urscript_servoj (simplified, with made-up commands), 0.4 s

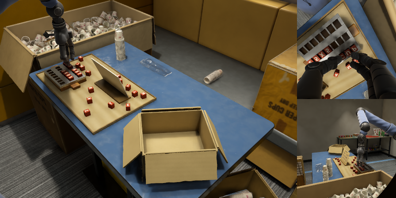R joints -29 126 18 115 -60 18 125, 649 -519 839, 6 -1 -100, 98 20 6, 23, tips 0 -24 177, 15 21 178, -15 22 178. Torso joints 484. Base. Camera -432 -1117 1492, 77 13 -62, 16 -99 0
servoj([-0.5041, 2.1958, 0.3108, 2.0145, -1.0444, 0.3151, 2.1786])
rq_move(216)
set_thumb([0.000, -0.024, 0.177])
set_index([0.015, 0.021, 0.178])
set_middle([-0.015, 0.022, 0.178])
set_torso([0.484])
set_base([0.000, 0.000, 0.0000])

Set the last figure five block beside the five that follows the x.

servoj([-0.6061, 2.3136, 0.3050, 1.8640, -0.9459, 0.4135, 1.6040])
rq_move(217)
set_middle([-0.015, 0.021, 0.178])
